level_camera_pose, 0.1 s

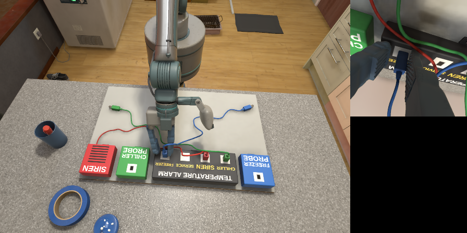R -19 598 246, 1 84 -54, 100 -4 -3, 27. Base. Camera 1574, 1 85 53, 100 -1 0
R495649312501584446600496497027 B500500500

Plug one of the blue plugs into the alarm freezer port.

R496647315502585447600496497027
